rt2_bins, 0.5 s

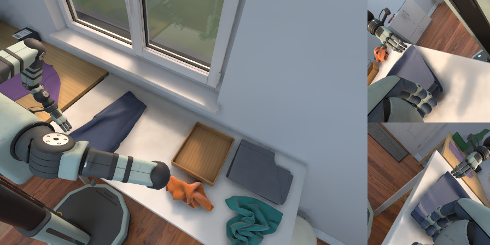R 205 -106 34, 0 3 -100, 20 98 3, 22, tips 13 24 104, 18 58 105, 4 58 105, -11 56 102. L 275 229 33, 0 -2 -100, 17 98 -2, 26, tips 13 -20 105, 18 -58 105, 4 -58 105, -10 -59 102. Base. Camera 1 -624 1028, 54 26 -80, 51 -86 7

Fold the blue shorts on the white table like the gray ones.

0 137 125 152 128 128 128 206 128 132 128 128 122 127 128 124 128 128 125 128 132 132 152 128 128 128 183 128 127 128 128 128 128 128 128 128 128 128 128 128 128 128
